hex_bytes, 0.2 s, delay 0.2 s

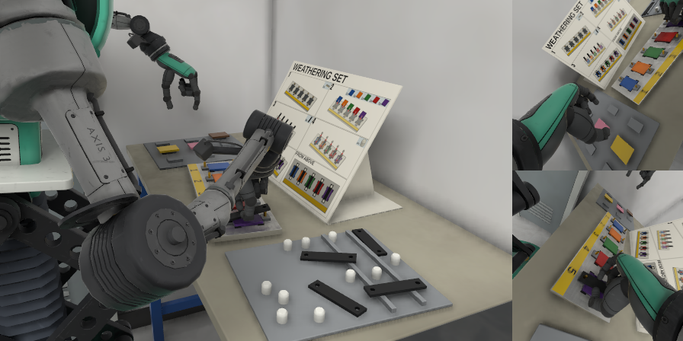R -23 388 777, 0 100 -1, -28 1 96, 9, tips 18 30 107, 18 62 108, 6 45 63, -10 43 56, -22 42 51. L -194 258 1177, 0 100 0, -99 0 10, 35, tips 15 -12 124, 15 -81 126, 7 -43 74, -10 -40 66, -21 -39 60. Base. Camera 413, 0 35 94, 100 0 0

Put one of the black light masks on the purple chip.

7FD80281E800800800FFF800800800800800800800800800800800800800800800800800800800800800A1B800800800800800800800800800800800800800800800800800800
